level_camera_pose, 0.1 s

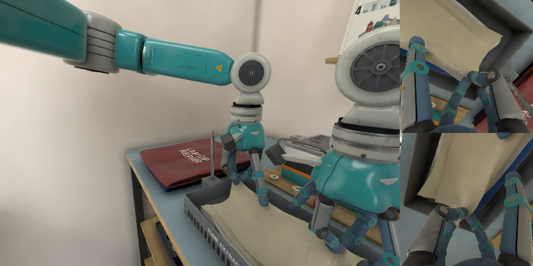R 177 200 191, 0 100 0, 97 0 24, 0, tips 0 -5 119, 78 0 121, 0 7 120, -32 0 123. L 89 197 353, -1 100 -1, -97 -1 -24, 0, tips 0 12 122, 82 0 119, 0 1 119, -36 0 123. Base. Head 39 15. Camera 272, 0 26 97, 100 0 0
R544550298500600500597500524000t500500500i500500500m500500500r500500500 L522549338499600499403499476000t500500500i500500500m500500500r500500500 B500500500 E500500

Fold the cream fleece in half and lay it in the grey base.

R545551298t500515489m500474479 L523550339t500479486m500523479
